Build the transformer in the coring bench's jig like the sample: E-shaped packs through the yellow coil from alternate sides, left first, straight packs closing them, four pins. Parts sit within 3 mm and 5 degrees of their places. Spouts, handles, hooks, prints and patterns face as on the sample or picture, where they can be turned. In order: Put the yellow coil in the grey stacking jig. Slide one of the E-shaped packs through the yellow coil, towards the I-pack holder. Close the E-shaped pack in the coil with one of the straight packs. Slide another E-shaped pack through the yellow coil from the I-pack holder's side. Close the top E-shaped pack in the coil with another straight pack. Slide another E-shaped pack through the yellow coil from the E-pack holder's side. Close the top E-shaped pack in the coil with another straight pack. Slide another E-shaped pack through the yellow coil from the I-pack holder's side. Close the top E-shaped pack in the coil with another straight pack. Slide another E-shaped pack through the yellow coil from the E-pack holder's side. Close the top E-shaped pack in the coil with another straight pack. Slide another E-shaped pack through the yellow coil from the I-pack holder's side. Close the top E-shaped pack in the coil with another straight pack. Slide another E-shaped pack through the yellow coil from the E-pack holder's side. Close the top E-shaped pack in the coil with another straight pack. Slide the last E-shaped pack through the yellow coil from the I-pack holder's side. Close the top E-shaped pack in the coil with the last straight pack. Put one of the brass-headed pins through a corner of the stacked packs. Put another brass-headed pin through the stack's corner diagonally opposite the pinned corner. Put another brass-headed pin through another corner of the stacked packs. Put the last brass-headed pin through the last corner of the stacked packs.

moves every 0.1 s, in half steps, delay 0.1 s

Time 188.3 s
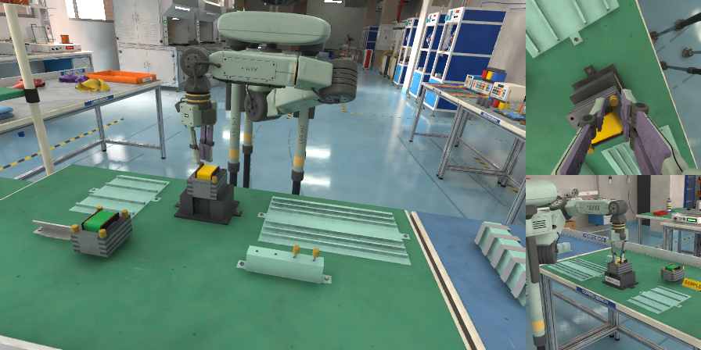C525 R465576448502600500561499579022e553525456

R546488447500494500500
R560498430500490500500
R567500422500484500500
R570502418500482500500
R571506417500482500500
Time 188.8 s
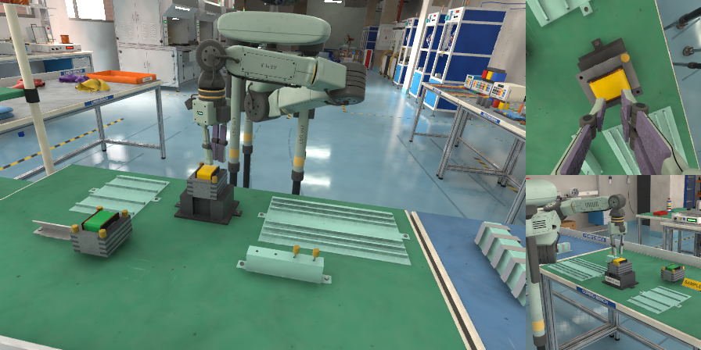C525 R480575430501600500552499585022e563529461

R571508417500482500500
R573508416497482500500
R568508420497482500500
R571508417498480501500
R571508417498482501500
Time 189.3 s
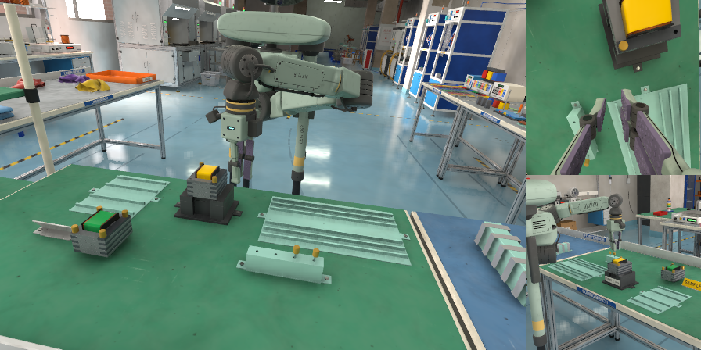C525 R498577409500600501538499593022e567533464

R571508417499482498500
R568508420499482498500
R568508417497482500500
R567510418497484500500
R566514421497486500500
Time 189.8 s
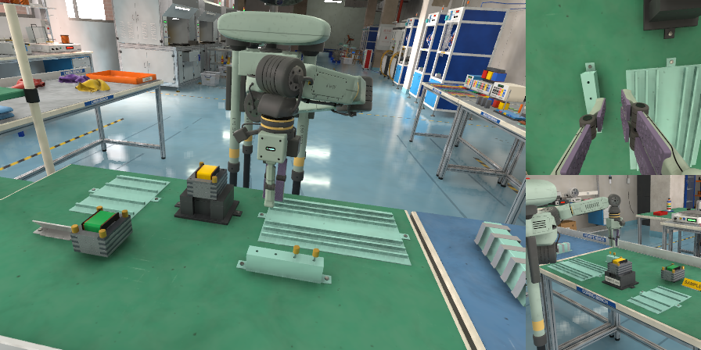C525 R515579389500600501524499597022e565536461

R551528437498492501500
R537542456497496500500
R517542476
R505532489
R499516498
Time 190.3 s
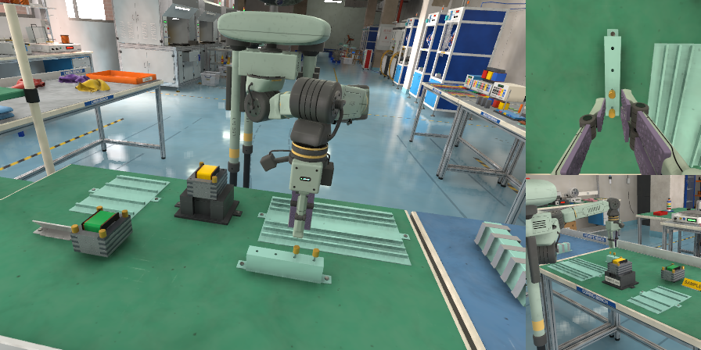C525 R526588377500600500518500598022e563541458

R498506501500500500500
R500502500
hold
hold
R500508500
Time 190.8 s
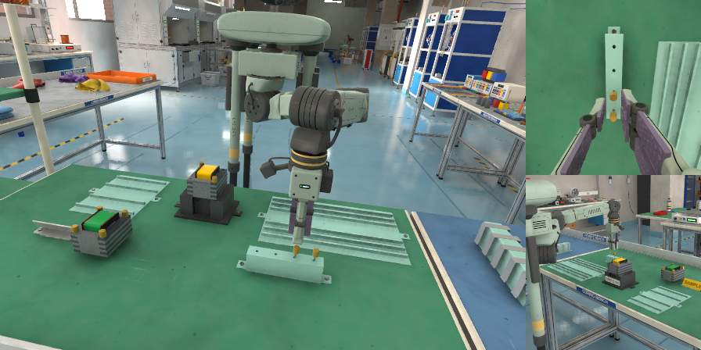C525 R526589377500600500518500598022e564541458

R500518500
R500530500
R500536500
R498530501
R498518501
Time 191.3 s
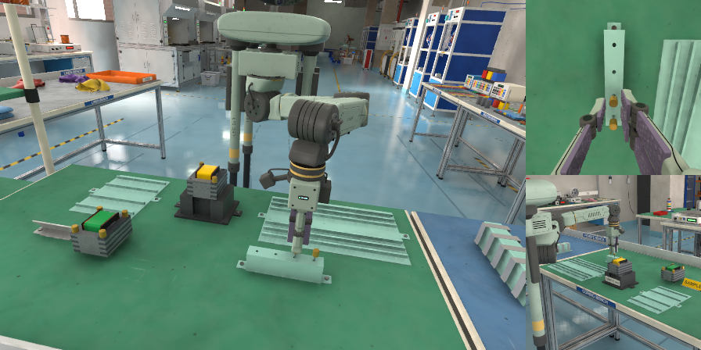C525 R526596377500600500518500598022e565545458

hold
R500504500
hold
hold
hold
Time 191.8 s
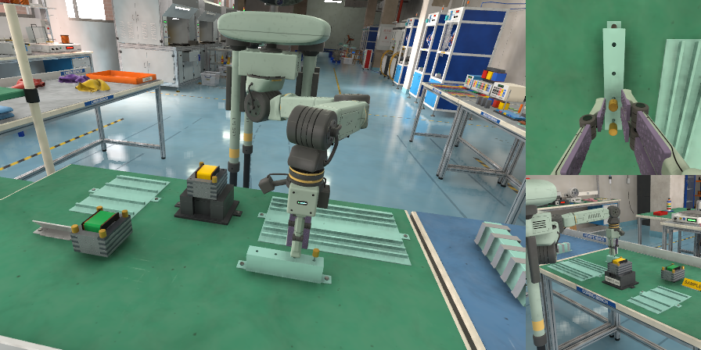C525 R525597377500600500518500598022e565545458

R500500500500500500487
hold
hold
hold
hold
hold
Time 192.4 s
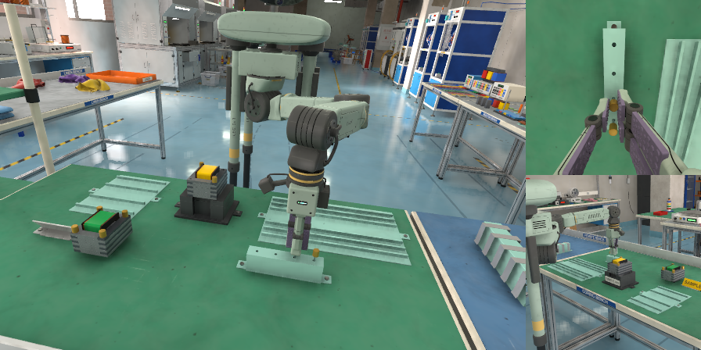C525 R525597377500600500518500598011e565545458

R500498500500500500497
R500498500500500500497
R500500500500500500497
hold
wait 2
R500486500
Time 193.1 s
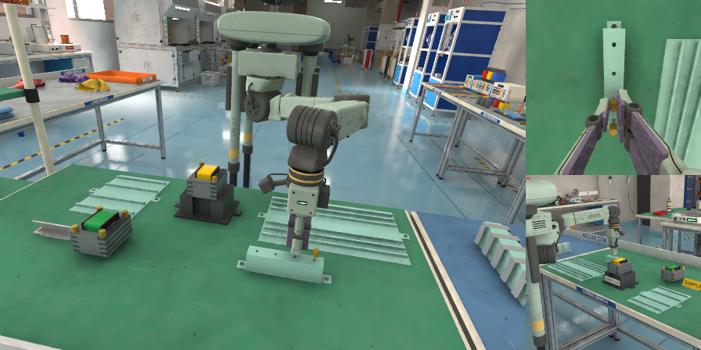C525 R525597377500600500518500598011e565545458

R500468500
R500440500
R497418502500498500500
R489406515500494500500
R477410536500490500500
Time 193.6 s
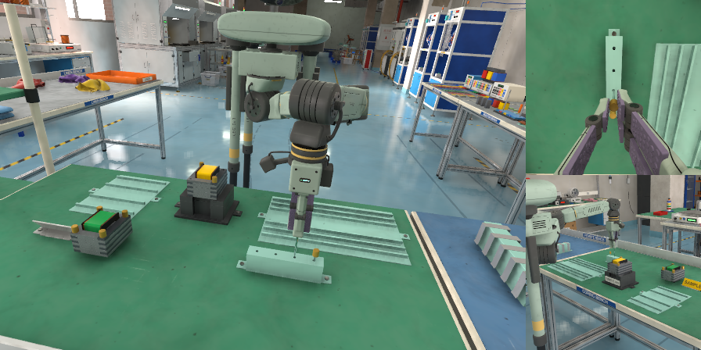C525 R524581378500600500516500599010e563537458

R461436562500486500500
R445460581500482500500
R437480591502480499500
R437486594503480500500
R435486595501478502500
